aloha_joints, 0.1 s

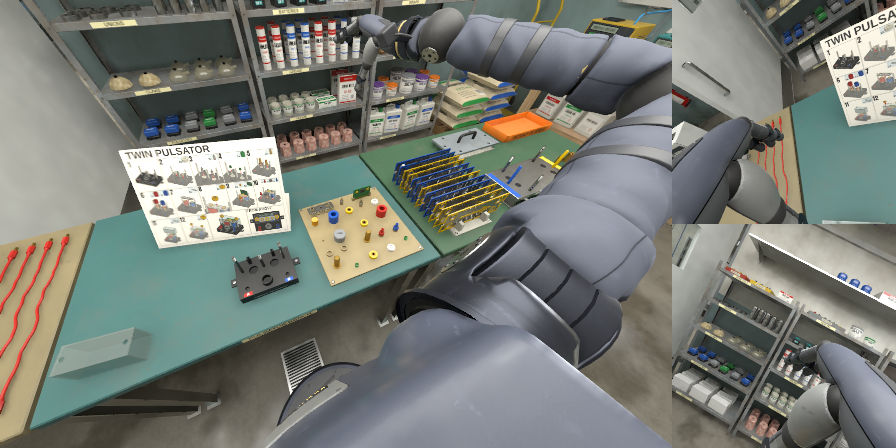R joints 12 106 -5 104 69 -18 48, 585 -472 432, 65 12 -75, 76 -12 64, 96, tips 15 -12 123, 21 106 124, 4 106 125, -13 107 122, -28 104 102. L joints 78 49 -47 104 62 -98 40, 574 264 348, 0 0 -100, -100 0 0, 96, tips 15 12 123, 21 -106 124, 4 -106 125, -13 -107 122, -28 -104 102. Torso joints 708. Base. Head -39 51. Camera 110 -48 606, 49 -39 -78, -63 -78 0
[1.364, 0.863, -0.821, 1.808, 1.077, -1.715, 0.706, 1.00, 0.015, 0.012, 0.123, 0.021, -0.106, 0.124, 0.004, -0.106, 0.125, -0.013, -0.107, 0.122, -0.028, -0.104, 0.102, 0.202, 1.846, -0.094, 1.821, 1.208, -0.320, 0.842, 1.00, 0.015, -0.012, 0.123, 0.021, 0.106, 0.124, 0.004, 0.106, 0.125, -0.013, 0.107, 0.122, -0.028, 0.104, 0.102, 0.708, 0.000, 0.000, 0.000, -0.678, 0.890]

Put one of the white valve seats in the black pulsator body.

[1.363, 0.863, -0.821, 1.808, 1.077, -1.714, 0.705, 1.00, 0.015, 0.012, 0.123, 0.021, -0.106, 0.124, 0.004, -0.106, 0.125, -0.013, -0.107, 0.122, -0.028, -0.104, 0.102, 0.336, 1.752, -0.271, 1.792, 0.963, -0.149, 0.746, 1.00, 0.015, -0.012, 0.123, 0.021, 0.106, 0.124, 0.004, 0.106, 0.125, -0.013, 0.107, 0.122, -0.028, 0.104, 0.102, 0.708, 0.000, 0.000, 0.000, -0.675, 0.889]
